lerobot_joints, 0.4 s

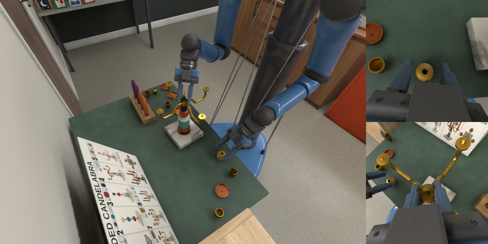R joints -22 -6 132 18 -87 -22, 438 1 969, 44 51 -74, 76 -65 0, 29. L joints 5 -35 121 14 -46 -21, 363 200 794, 66 -12 -74, -18 -98 0, 53. Torso joints 676. Base. Camera 738 485 1519, -33 -54 -77, -86 52 0
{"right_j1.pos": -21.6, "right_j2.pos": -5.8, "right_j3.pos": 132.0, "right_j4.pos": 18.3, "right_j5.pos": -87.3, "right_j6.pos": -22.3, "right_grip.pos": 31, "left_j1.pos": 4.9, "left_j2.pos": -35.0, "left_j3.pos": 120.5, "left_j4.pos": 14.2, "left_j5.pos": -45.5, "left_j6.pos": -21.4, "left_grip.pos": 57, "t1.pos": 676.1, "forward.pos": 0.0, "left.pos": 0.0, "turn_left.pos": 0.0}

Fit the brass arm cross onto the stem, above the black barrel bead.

{"right_j1.pos": -21.6, "right_j2.pos": -5.8, "right_j3.pos": 132.0, "right_j4.pos": 18.4, "right_j5.pos": -87.2, "right_j6.pos": -22.3, "right_grip.pos": 52, "left_j1.pos": 4.9, "left_j2.pos": -33.8, "left_j3.pos": 114.8, "left_j4.pos": 15.5, "left_j5.pos": -41.0, "left_j6.pos": -23.3, "left_grip.pos": 57, "t1.pos": 676.1, "forward.pos": 0.1, "left.pos": 0.0, "turn_left.pos": 0.0}
